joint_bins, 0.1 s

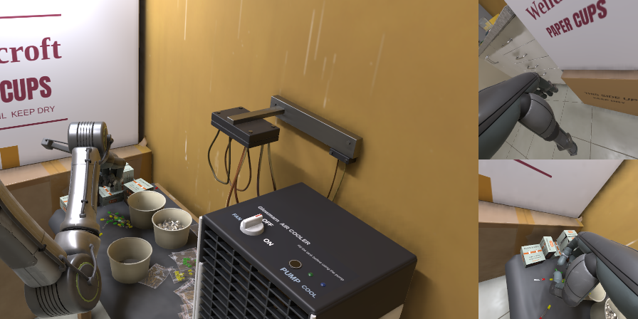R joints 12 23 115 22 -86 15, 588 -330 81, 0 9 -100, 100 0 0, 6, tips 21 39 128, 21 73 130, 8 52 88, -12 48 79, -25 46 71. L joints 5 64 144 49 -89 48, 448 408 240, 0 0 -100, -100 0 0, 114, tips 18 13 147, 25 -124 148, 5 -125 149, -15 -125 145, -33 -123 122. Torso joints 401. Camera -507 -772 807, 88 7 -46, 13 -99 9

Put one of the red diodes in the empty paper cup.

128 128 128 128 128 128 14 128 128 128 128 128 128 128 128 128 128 128 128 128 128 128 128 128 128 128 128 128 255 128 128 128 128 128 128 128 128 128 128 128 128 128 128 128 121
